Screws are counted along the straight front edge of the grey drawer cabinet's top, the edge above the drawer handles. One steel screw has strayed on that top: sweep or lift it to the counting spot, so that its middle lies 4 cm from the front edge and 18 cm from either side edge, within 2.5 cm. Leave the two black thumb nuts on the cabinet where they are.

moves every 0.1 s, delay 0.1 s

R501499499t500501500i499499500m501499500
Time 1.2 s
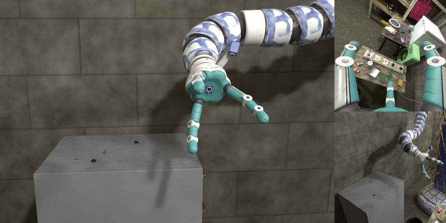C512 R524532392508548412400501492142t500418647i571541647m429541647e581489474

Rt500503500i494497501m506497501
Rt500521506i478488506m522488506
Rt500532507i478488505m522488505
Rt500532506i478487504m522487504
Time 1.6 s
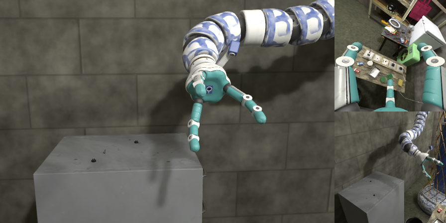C512 R524532392508548412400501492112t500436652i555532651m445532651e581489474

Rt500536500i478487501m522487501
Rt500538493i479487499m521487499
Rt500538488i479488497m521488497
Rt500536483i480488496m520488496
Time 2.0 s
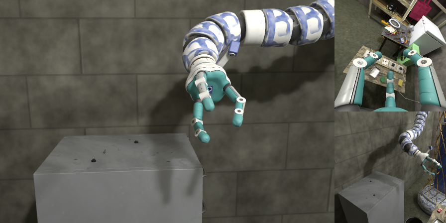C512 R524532392508547412400501492043t500482648i531518651m469518651e581489474

Rt500532477i482490495m518490495
Rt500528474i487492497m513492497
Rt500522476
Rt500517480
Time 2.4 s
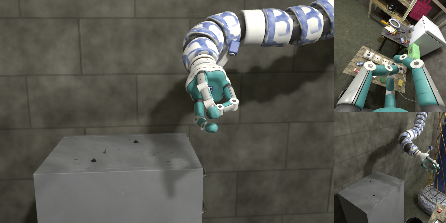C512 R524532392508547412400501492017t500519620i513507647m487507647e581489474

Rt500509484
Rt500504489
hold
Rt500500495
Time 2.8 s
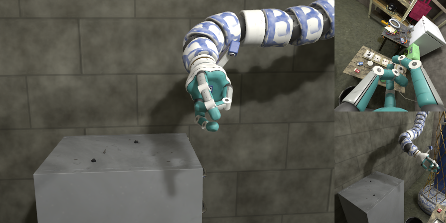C512 R524532392508547412400501492021t500528601i512506647m488506647e581489474

hold
hold
R502499499
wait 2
Rt500500501
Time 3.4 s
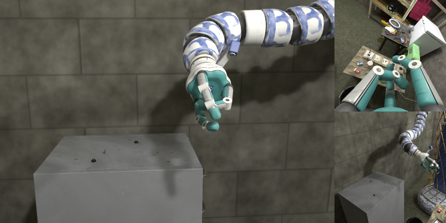C512 R524532392508548412400501492021t500528600i512506647m488506647e581490474

hold
Rt500500502i498499500m502499500
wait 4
Rt500500499
hold
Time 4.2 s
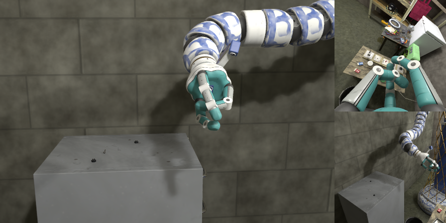C512 R524532392508547412400501492018t500528601i510505647m490505647e581490474

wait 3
R493498509503501502500t500500501
R485495520506502504500
R475492534510503507500
R469490542513504509500
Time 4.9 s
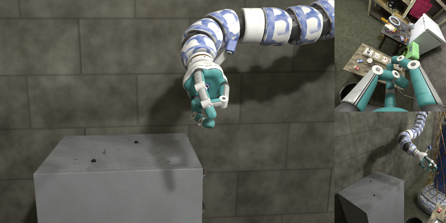C512 R519531399504554416400497494018t500528602i510505647m490505647e580488475

R464489548514505510500
R462489551515506511500t500500499
R461489553516506511500
R461488554516506511500t500500499
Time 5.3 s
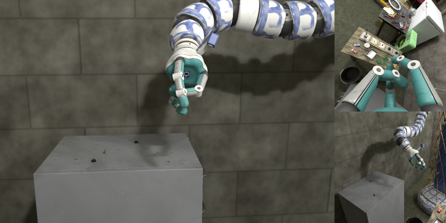C512 R507528414493565425401487498018t500528601i510505647m490505647e577484479

R462489553516505511500
R461490554516506511500
R460488553517506511500t500500501
R460488554517506512500
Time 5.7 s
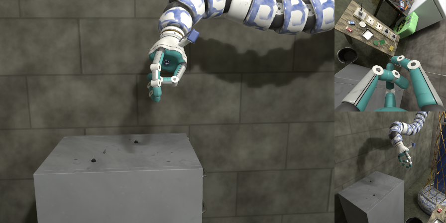C512 R493526432480576438403475501018t500528601i510505647m490505647e573479484

R460489553517506512500
R461491553516506511500
R461491553516506511500
R461491553516506512500t500500499
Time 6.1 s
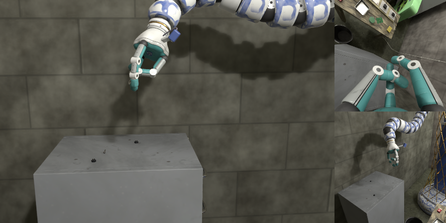C512 R479523450467582454407463501018t500528602i510505647m490505647e569474487

R460491554517506512500
R460491553517506512500t500500499
R460493554517506512500
R462495553516506511500
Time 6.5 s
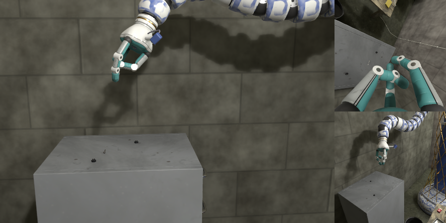C512 R465520469453584472413451499018t500528601i510505647m490505647e565469490

R463497552516506511500t500500501
R464497548515505511500
R469500542513504510500
R476505534511504508500t500500501
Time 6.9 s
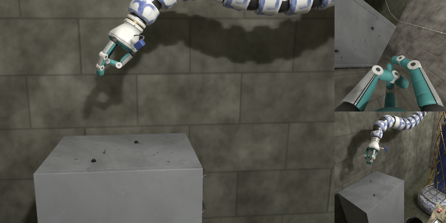C512 R453519486443581488419442495018t500528602i510505647m490505647e560465493

R485503521
R493502510t500500499
hold
hold
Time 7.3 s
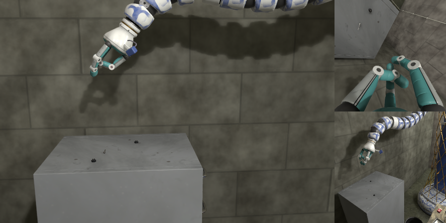C512 R448520491439579494421439493018t500528601i510505647m490505647e559465493

hold
hold
R500502499t500500501
R500507499e498506499
R501513499t500500501e498513499
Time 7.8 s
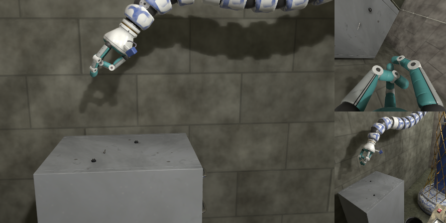C512 R448521491439579494422438493018t500528602i510505647m490505647e559465493

R501520498e499520499
R501526499e499523500
R501528500t500500499e498524501
R500526500e498524501
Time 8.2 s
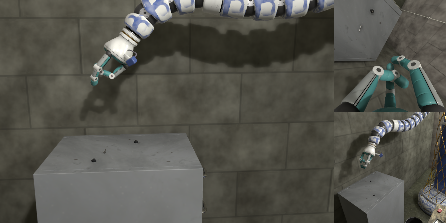C512 R448530491439579494421439493018t500528602i510505647m490505647e559473493

R500526499t500500499e498525501
R501526499e499526500
R501525499e499525500
R501524498t500500501e499524500
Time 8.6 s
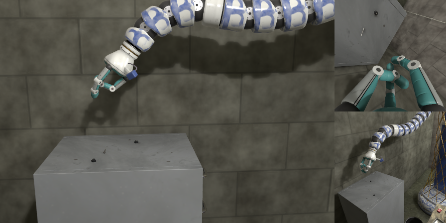C512 R448539491439579494422438493018t500528601i510505647m490505647e559482493

R500523499e498523501
R500524500e498524501
R501526499e498525500
R501524498e499524500
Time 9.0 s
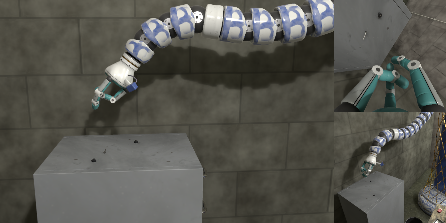C512 R448547491439579494422438493018t500528602i510505647m490505647e558490493

R501524499t500500499e499524500
R501522500e499523501
R501522499e498523501
R500524499e498523501
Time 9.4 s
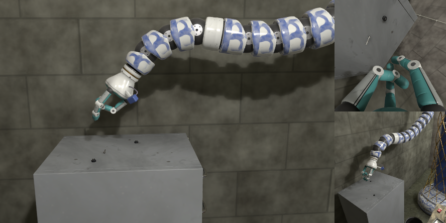C512 R448556491439579494422438493018t500528601i510505647m490505647e559498493

R500525499e498524500
R500525498t500500501e498525500
R501525498e499526500
R501525500t500500501e499526501
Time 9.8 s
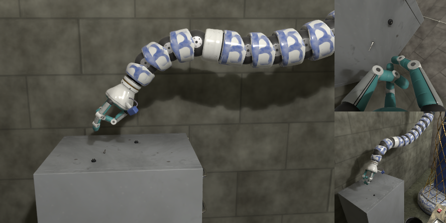C512 R448564491439579494422438493018t500528602i510505647m490505647e559507493

R501522499e499525500
R501517499e499521500
R501510499t500500499e499514500
Re499507500
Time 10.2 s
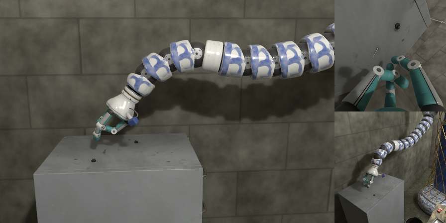C512 R448570491439579494422438493018t500528602i510505647m490505647e559514493

hold
hold
hold
Rt500500501
hold
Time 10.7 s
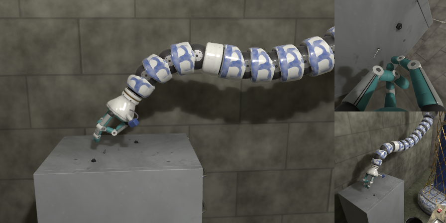C512 R448570491439579494422438493018t500528602i510505647m490505647e559515493

R501501499
R502507501
R504513503
R505517504501501500500t500500499
R504517504
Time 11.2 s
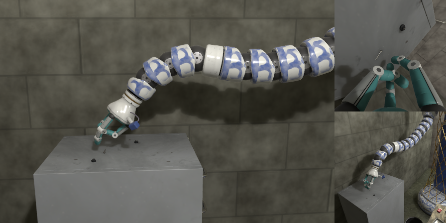C512 R449575493439579495421439493018t500528602i510505647m490505647e559517493

R503515502
R502513501
R501511500
R501509499t500500501
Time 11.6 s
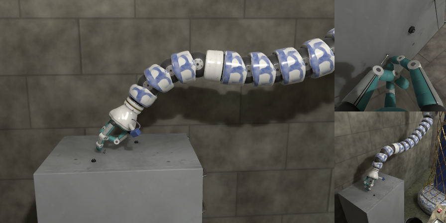C512 R450579493439579495422438493018t500528601i510505647m490505647e560519494

R501506499
hold
Ri500500499m500500499
hold
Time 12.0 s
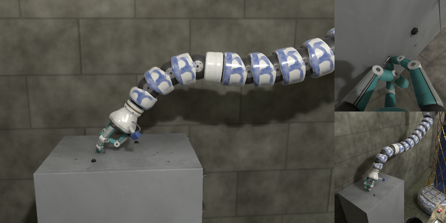C512 R450580493438579495422438493018t500528602i510506647m490506647e560519494

Rt500500499i501500499
Ri501499499m500499499
R503501499
R506500499i500498501m500498500
R509499500
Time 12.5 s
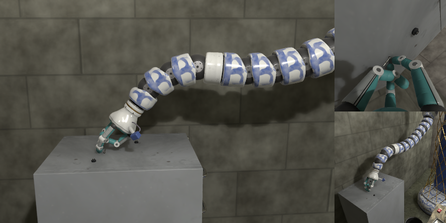C512 R450580493438579495422438493019t500528601i511507646m490506646e560520493

R512499501
R514499501t500500501i499498500m500500501
R515500501500500499500i498498499
R518500502i498497499m500501502
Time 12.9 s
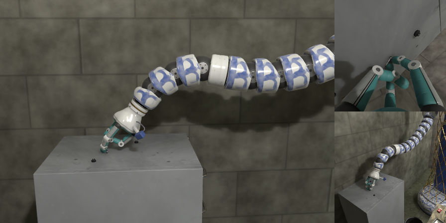C512 R454580494439579495421438493019t500528602i510507647m490507647e564524494

R520500502i499496498
R522500502500500499500t500500499m501499500
R521500502m501498498
R518500502i502499500m501496497
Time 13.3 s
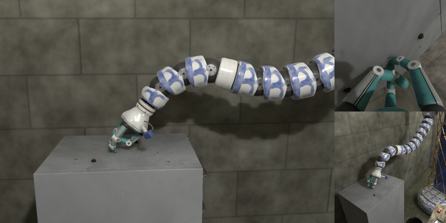C512 R461580495439579495421439493017t500528601i509504645m490507648e570530494

R515500501500500499500i504501501m499496496
R510500500i505502502
R506500500t500500501i504502502m498498498
Ri502502502m499501501
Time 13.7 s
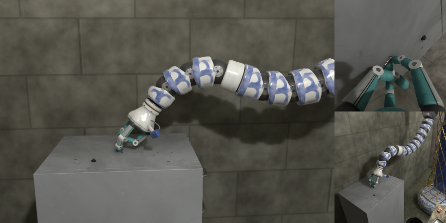C512 R464580496440580495421440493019t500528602i512507647m490503644e573532495

Ri500500502m500503503
Ri498499501
Ri496497500m501504503
R501500499t500500499i495496498m501501501
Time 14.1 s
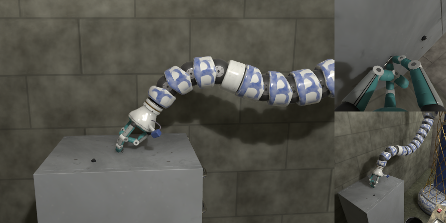C512 R465580495440580495421440493020t500528602i511507648m489506647e573532495

R506500500t500500498i494495496
R511500501i495494494m500499499
R517500502t500499500i498495496
R521500502t500500501i502496497m500498499
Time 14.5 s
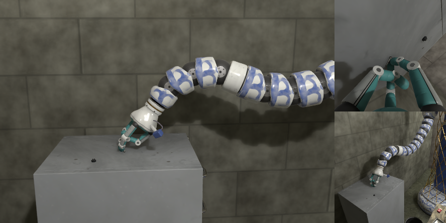C512 R467580496440580495421440493015t500528600i505503644m490507647e576534495

R524499502500500499500i507499500m499497499
R527500503t500500502i510503504
R530500503t500500501i511507507m500499500
R531499504i505507505
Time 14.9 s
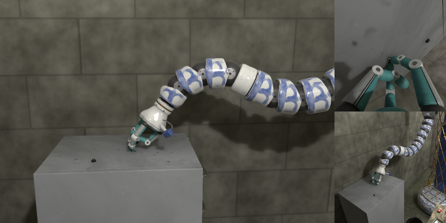C512 R476580497440580495420440493020t500528602i514506646m490506646e582539496

R532500503500500499500i500505504m500499502e523514498
R532500504t500500499i494501501
R532500504t500500498i494498499
R532500505501500498500i495496497m500496499
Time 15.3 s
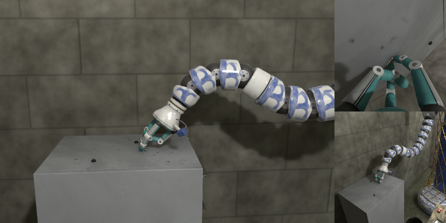C512 R486580499441580495420440494022t500528602i512510650m490508648e591544495

R532500505i498496497m500493497
R532500505t500500501m500494496
R532500505i501498499m499493496
R530500504500500499500m498494496
